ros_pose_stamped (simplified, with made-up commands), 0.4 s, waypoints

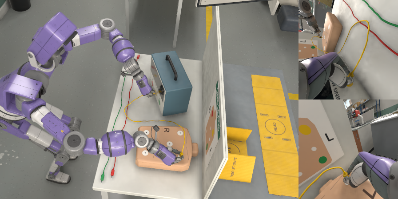R 821 -265 97, 64 46 -61, 58 -81 0, 1, tips 16 36 124, 16 58 125, 7 45 63, -10 43 56. L 634 145 54, 50 42 -76, -36 90 26, 0, tips 17 -36 123, 17 -59 125, 7 -45 63, -10 -43 56. Base. Camera 705 -997 1353, -5 64 -77, 99 13 5
right_pose: {position: {x: 0.8213, y: -0.2653, z: 0.0971}, orientation: {x: -0.855, y: -0.272, z: -0.420, w: 0.136}}
right_gripper: {position: 0.0006}
right_thumb: {thumb_x: 0.0157, thumb_y: 0.0359, thumb_z: 0.1238}
right_index: {index_x: 0.0158, index_y: 0.0582, index_z: 0.1249}
right_middle: {middle_x: 0.0068, middle_y: 0.0449, middle_z: 0.0627}
right_ring: {ring_x: -0.0098, ring_y: 0.0426, ring_z: 0.0559}
left_pose: {position: {x: 0.6340, y: 0.1454, z: 0.0536}, orientation: {x: -0.134, y: 0.928, z: 0.182, w: 0.296}}
left_gripper: {position: 0.0003}
left_thumb: {thumb_x: 0.0172, thumb_y: -0.0364, thumb_z: 0.1235}
left_index: {index_x: 0.0166, index_y: -0.0587, index_z: 0.1254}
left_middle: {middle_x: 0.0067, middle_y: -0.0448, middle_z: 0.0630}
left_ring: {ring_x: -0.0101, ring_y: -0.0429, ring_z: 0.0561}
base: {forward: 0.0000, left: 0.0000, turn_left: 0.000}

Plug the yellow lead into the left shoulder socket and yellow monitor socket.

right_pose: {position: {x: 0.8210, y: -0.2627, z: 0.0784}, orientation: {x: -0.856, y: -0.272, z: -0.418, w: 0.136}}
right_gripper: {position: 0.0005}
right_thumb: {thumb_x: 0.0193, thumb_y: 0.0663, thumb_z: 0.1094}
right_index: {index_x: 0.0217, index_y: 0.0296, index_z: 0.1102}
right_middle: {middle_x: 0.0067, middle_y: 0.0449, middle_z: 0.0625}
right_ring: {ring_x: -0.0098, ring_y: 0.0426, ring_z: 0.0558}
left_pose: {position: {x: 0.6461, y: 0.1544, z: 0.0525}, orientation: {x: -0.137, y: 0.927, z: 0.184, w: 0.296}}
left_gripper: {position: 0.0000}
left_thumb: {thumb_x: 0.0204, thumb_y: -0.0654, thumb_z: 0.1104}
left_index: {index_x: 0.0216, index_y: -0.0284, index_z: 0.1097}
left_ring: {ring_x: -0.0100, ring_y: -0.0421, ring_z: 0.0557}
base: {forward: 0.0000, left: -0.0001, turn_left: 0.000}
